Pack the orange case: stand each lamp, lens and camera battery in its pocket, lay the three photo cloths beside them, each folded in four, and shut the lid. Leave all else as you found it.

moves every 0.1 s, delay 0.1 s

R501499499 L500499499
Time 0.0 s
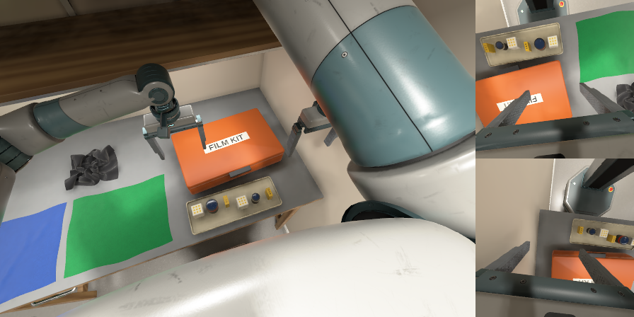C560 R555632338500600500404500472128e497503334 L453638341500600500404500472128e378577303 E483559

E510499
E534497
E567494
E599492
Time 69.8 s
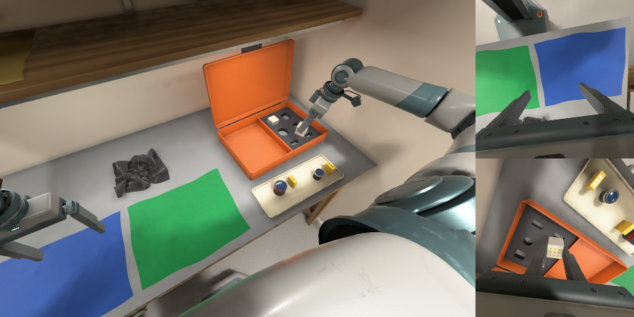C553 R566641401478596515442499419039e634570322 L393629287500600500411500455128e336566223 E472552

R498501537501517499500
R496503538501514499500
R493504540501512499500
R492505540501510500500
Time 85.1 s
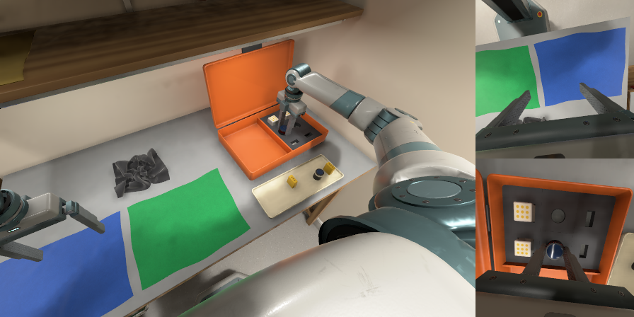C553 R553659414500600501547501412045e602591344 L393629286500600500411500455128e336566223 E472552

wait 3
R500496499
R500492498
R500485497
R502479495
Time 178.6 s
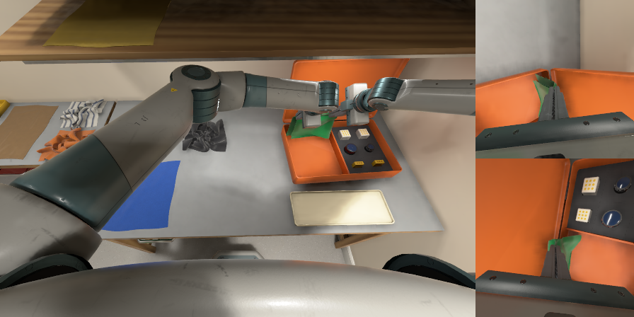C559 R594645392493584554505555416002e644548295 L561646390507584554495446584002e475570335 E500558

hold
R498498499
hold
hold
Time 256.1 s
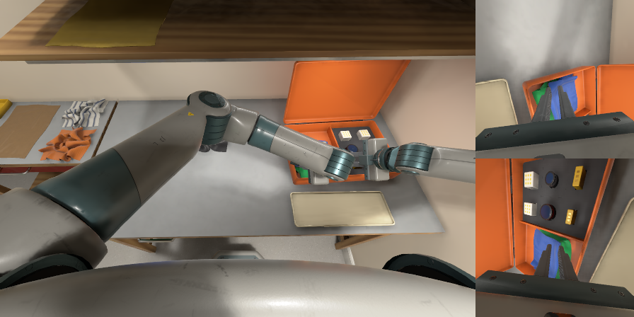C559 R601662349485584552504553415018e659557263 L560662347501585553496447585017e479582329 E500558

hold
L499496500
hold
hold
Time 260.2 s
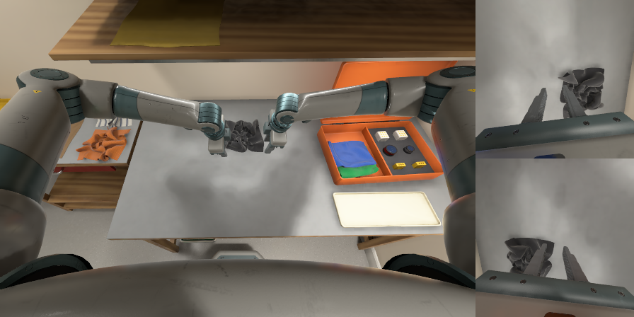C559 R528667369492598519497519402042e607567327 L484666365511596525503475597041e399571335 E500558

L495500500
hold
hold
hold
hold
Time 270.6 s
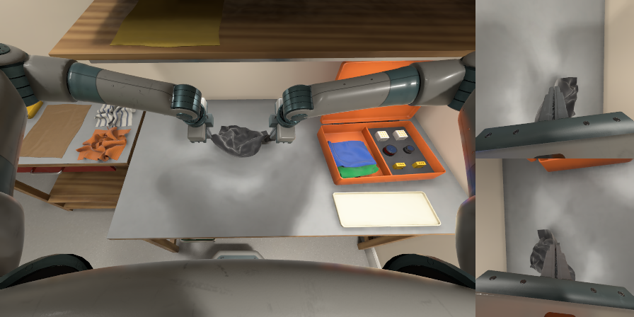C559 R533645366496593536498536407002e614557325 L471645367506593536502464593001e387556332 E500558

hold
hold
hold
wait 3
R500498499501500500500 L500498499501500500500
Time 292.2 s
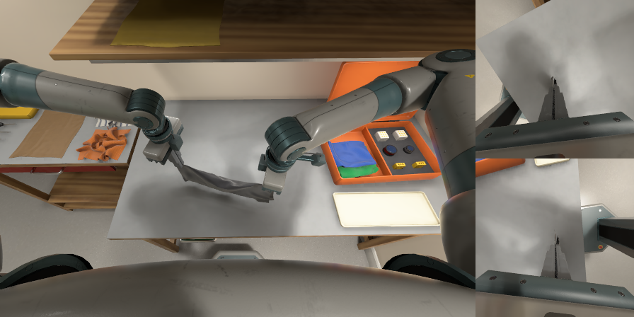C559 R522644311501600505469505405002e602561331 L449644335501600506532494595002e369548321 E500558

R481498480499511499500 L494497505501510502500e498493499
R481498480499511499500 L494498505501510502500e500493500
R481498480500510499500 L494498506501511501500
R481498480500510499500 L494497506501511501500
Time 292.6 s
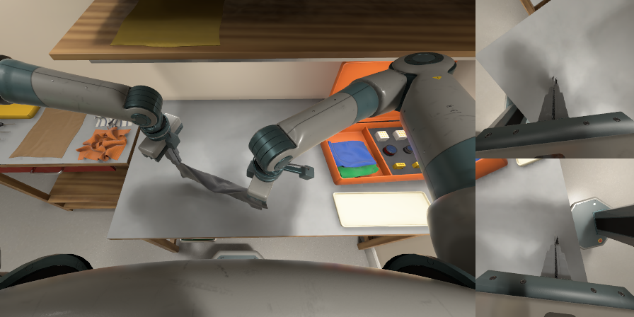C559 R515643305503600503457504410002e591565335 L446643337500600507543494590002e368545320 E500558

R481497480500511499500 L494497506501510501500
R481497480499511499500 L494497506501510502500
R481497480499511499500 L495497506501510502500
R481498480499510500500 L495497506501511502500
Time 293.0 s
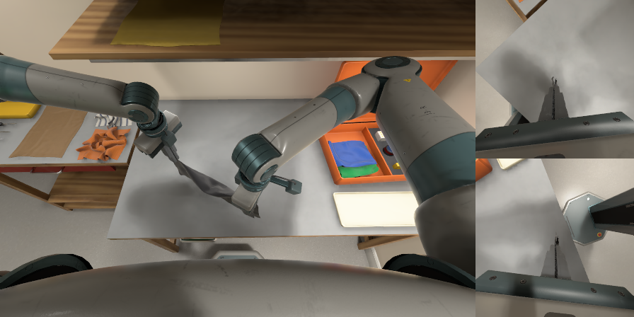C559 R508642298505600502446505416002e579568338 L444642340500600508554494584002e367544319 E500558

R481498480499510500500 L495497506501511502500
R481498480499510499500 L494498505501511502500
R482498480500511499500 L494498505501510502500
R483498481500510499500 L495498505501509501500
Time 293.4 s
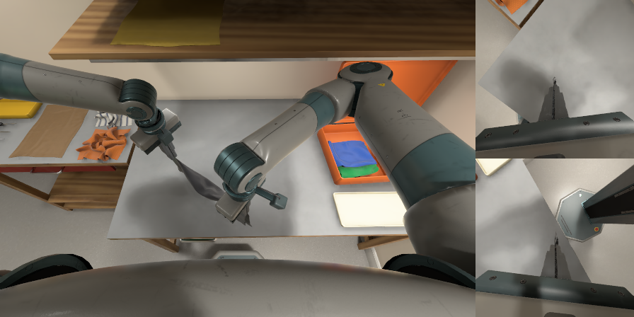C559 R501642292506600501436504423002e568572339 L442642342499600509565494576002e367542319 E500558

R485498483500509500500 L496497505501508501500
R488498487499507500500 L497497504501507501500
R492498490499505500500 L498498502501505501500
hold
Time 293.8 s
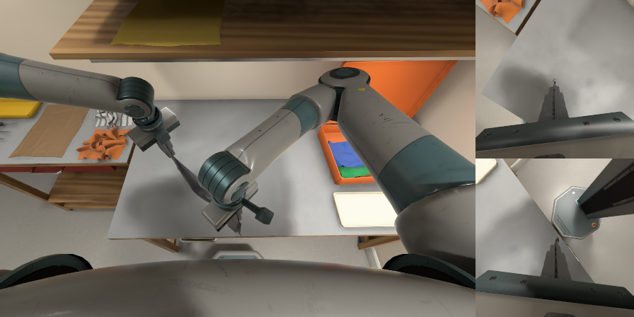C559 R496641287507600500429505430002e558575339 L441641344498599510572494570002e366541318 E500558

hold
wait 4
L502498499
hold
hold
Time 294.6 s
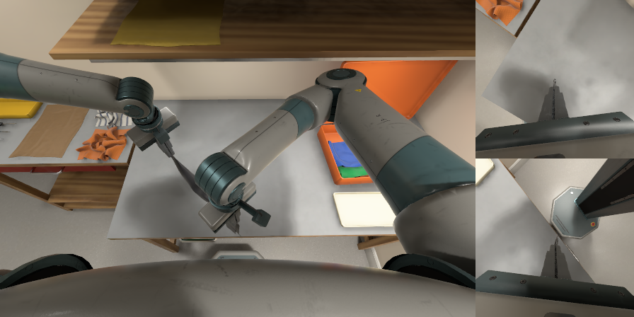C559 R495641286507600499428504431002e557576339 L440641344498599510573494569002e366541318 E500558

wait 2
R502501499 L502500500
R503502501 L503501501
R505504503 L505503503
R507505505 L508505505
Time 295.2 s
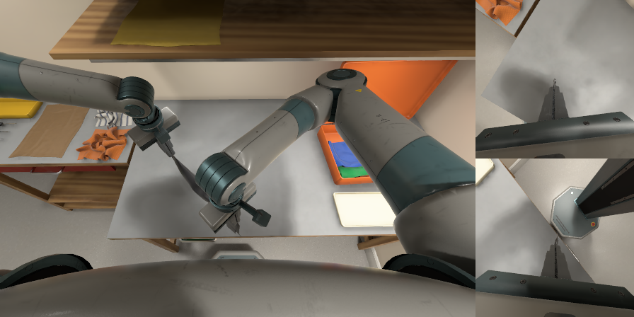C559 R495641286507600499428504431002e557576339 L441641345498599510573494569002e366541318 E500558

R509506507 L510507507
R511508508 L511508508
R512509509 L511508509
R511509509 L511508509
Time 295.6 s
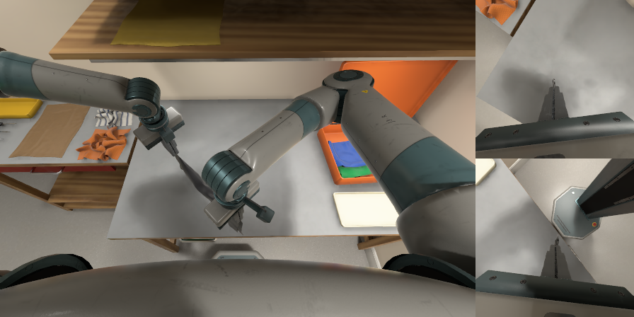C559 R498644289507600499428504431002e562576338 L443644347498599510573494569002e369543321 E500558

R511510509 L511509509500501501500e517504513
R510511508499500501500 L510510508499501501500
R510512508499500502500 L510512508498500502500
R510513507498500503500 L510513508498500503500
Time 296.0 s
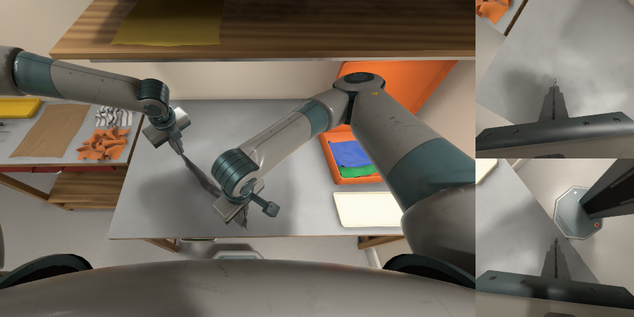C559 R501647292507600499428504431002e568577338 L447647350497599510573495568002e374544324 E500558

R510514507497500504500 L510514508497500503500
R510514508497501504500 L510514508497500504500
R511514509497501504500 L511513508496500504500
R511514510497500505500 L511514509496500504500
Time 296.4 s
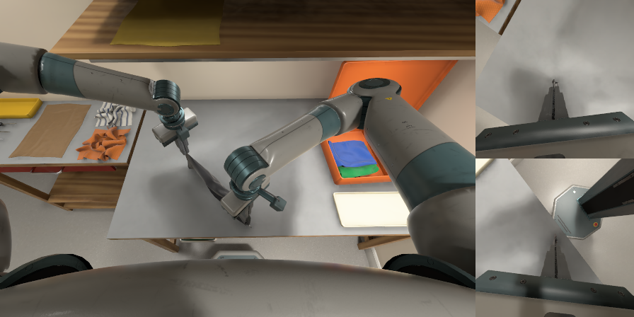C559 R504652295503600496427499431002e578580335 L450652354494600506573500568002e381547329 E500558

R512515510496500506500 L512514509495500504500
R513516510495500507500 L513515510494500505500
R513516511495500507500e540501485 L513515511494500505500
R513515511496500507500 L513515511494500505500
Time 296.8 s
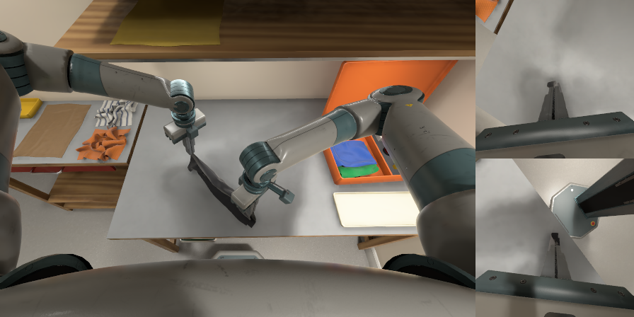C559 R508657299496600491428491432002e591582331 L454657357489599500573508568002e390550334 E500558

R512515511496501507500 L513514511494500505500
R512515511495501507500 L513514511494500505500
R512515511495500507500 L512514511494500505500
R513514511495500507500 L512514511494500505500
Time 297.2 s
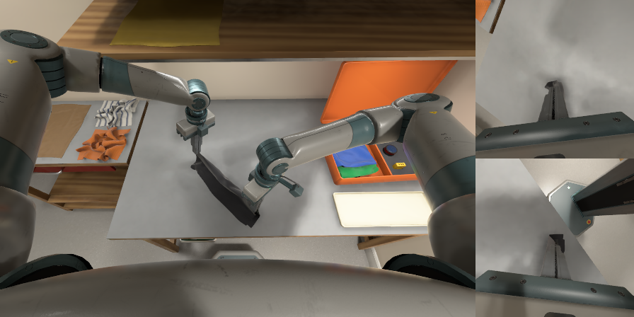C559 R512663303488598485428481433002e603583325 L458663361482598492572518567002e401555338 E500558

R512513511495500507500 L512514510494500506500
R512513511495501507500 L512513511493499506500
R511512511494501507500 L512512511493499506500
R511512511494501508500 L511511510492499506500
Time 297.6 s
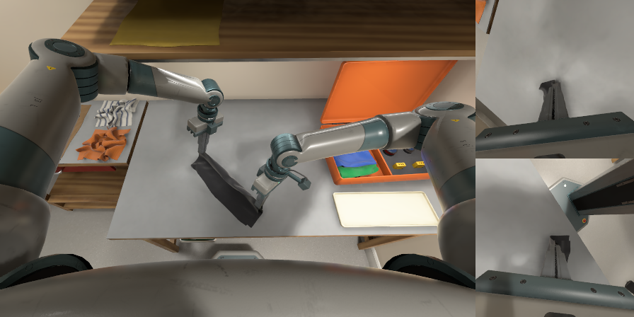C559 R516668306481596480430472434002e612583319 L462668365477596485570527566002e413561341 E500558

R511511511493500508500 L511510510492500506500
R511511510493500508500 L511511510492500507500
R511510510493500508500 L511510510493500507500
R511510510494501508500 L511510510493499506500
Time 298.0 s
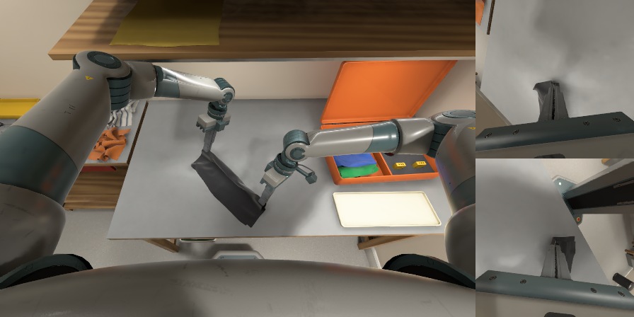C559 R521673311471591471434459437002e619584314 L466672369469591474567540563002e427568342 E500558

R510509510494501508500 L510509509493499506500
R509509508495500507500 L509508508494500505500
R506506506496500505500 L507506505495500504500
R504504504497500503500 L504504503497500503500
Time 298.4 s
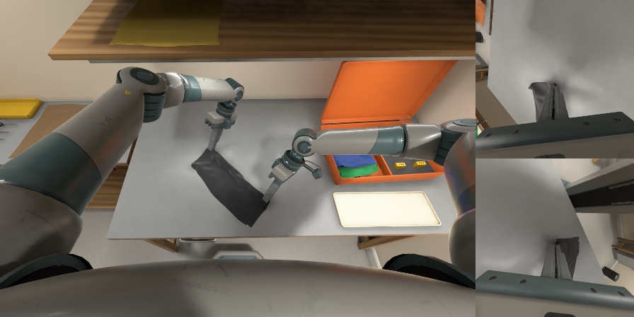C559 R524676314462586465438449441002e623586309 L470676373463586465563551559002e444576340 E500558

L502502501
R500500500
L499499499
hold
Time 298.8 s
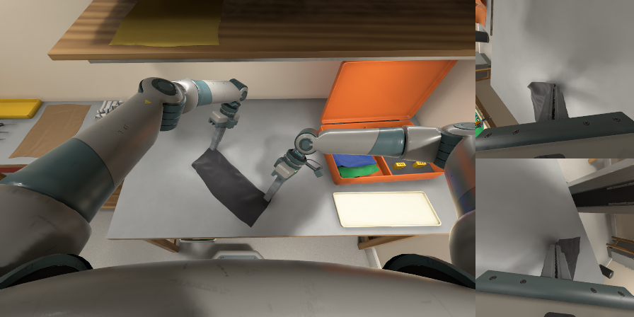C559 R525677315460584463439445442002e623587308 L471677374461584463561554558002e452580338 E500558

hold
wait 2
L497498498
hold
hold
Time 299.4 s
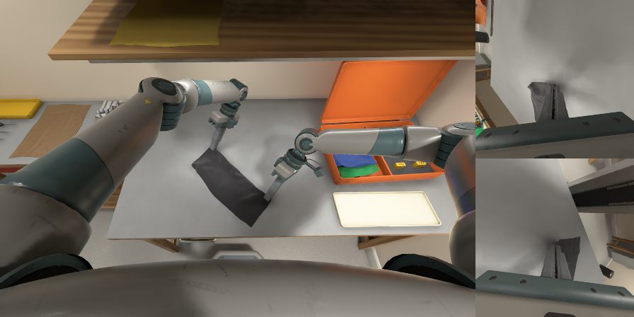C559 R525677316460584463439445442002e623587308 L471677374461584463561554558002e452580338 E500558

hold
hold
R498498499501500499500 L499498498501500499500
R498497499503500497500 L499497498503501498500
R498494498506500494500 L498493498508501495500e470479510
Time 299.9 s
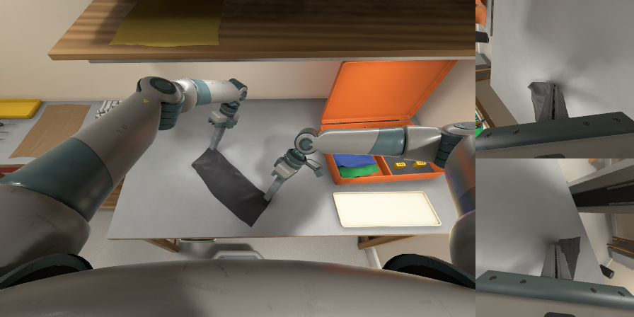C559 R525677316461584463439446442002e623587308 L471677374461585464562553558002e451580338 E500558

R498491497509500490500 L497491497511501493500
R498488497512500488500 L496487497514501490500
R497486498513500486500e485484519 L497487496515501489500
R498486498513500486500e481486520 L498485497516501488500
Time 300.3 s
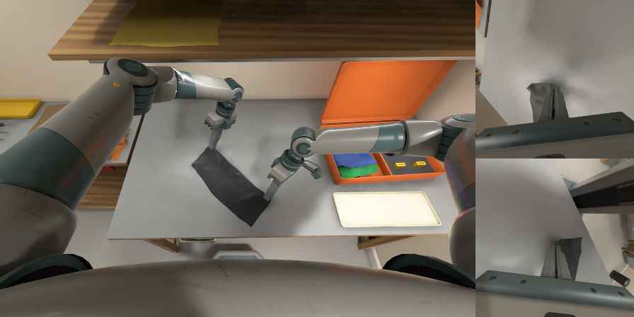C559 R525675315471592473433460437002e622584311 L470674374468592477567540563002e437571342 E500558

R498486499514500486500 L499485497516501488500
R499486498514500486500 L498483500517500488500
R499485499514500485500 L499485499517501488500
R501484500513500486500 L502485499516501489500
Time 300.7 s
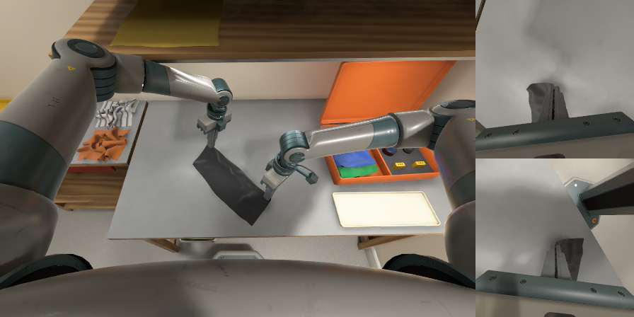C559 R525670315487598488428482432002e616580318 L470670373481598496571517568002e419561343 E500558

R505483501513500487500 L506483499515501490500
R511483502512500488500 L512482501513500490500
R517483503510500489500 L517482502512500491500
R520483504509500490500 L520482504511500492500
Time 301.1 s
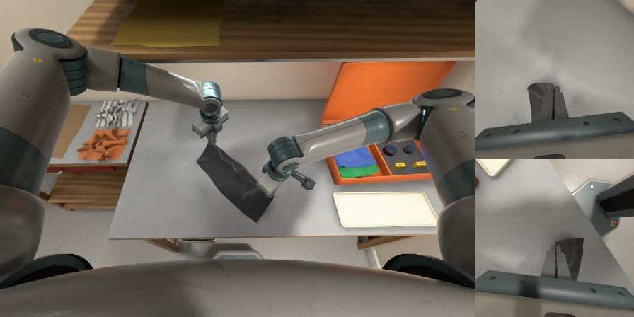C559 R528665315502600503427504431002e608578324 L473665373493599513573496569002e409556341 E500558

R521483505509500490500 L521482505511500492500e495493499
R522482505509500490500 L522482505510500492500
R522482505509500490500e494485508 L522482505510500492500
R522482505509500491500 L522482505510499492500
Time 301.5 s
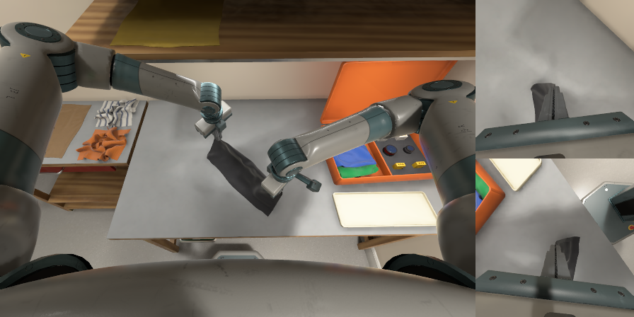C559 R535659317514598513429519433002e606574326 L480658375502597526571480567002e406553340 E500558

R521482505509500491500 L521482505511499492500
R521482505509500491500 L521482504510500492500
R519483505508500491500 L520483504510500493500
R517483506507500492500 L517483506508500493500
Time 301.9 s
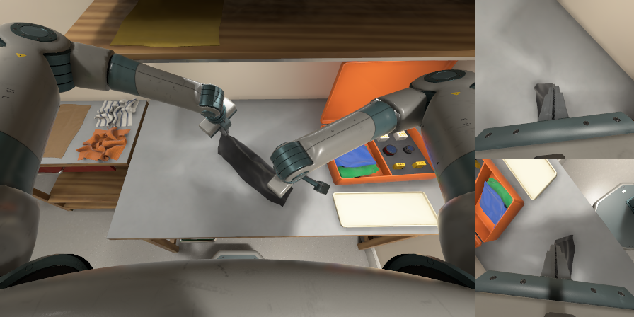C559 R542653319524594523431533435002e605570328 L488652377511592537568466564002e405553340 E500558

R515484507506500493500 L515483506507500494500
R513484507506500494500e495486505 L512484507506500495500
R511485507505500494500e492482507 L511485507506500495500
R509485507505500495500e491480507 L509485507505500495500
